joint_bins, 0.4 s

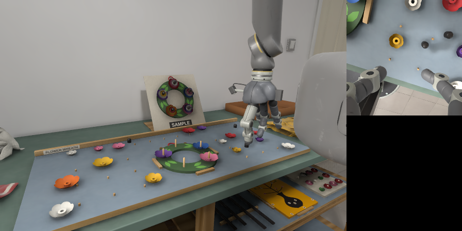R joints 11 40 -26 123 33 30 6, 422 -242 91, 0 1 -100, 13 -99 -1, 61, tips 0 -43 176, 30 123 158, 0 41 178, -30 122 159. Torso joints 812. Base. Camera 79 352 327, 77 -58 -27, -60 -80 0

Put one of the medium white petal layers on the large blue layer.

181 137 137 104 105 137 67 103 128 128 128 128 128 128 128 128 128 128 129 127 128 128 128 128
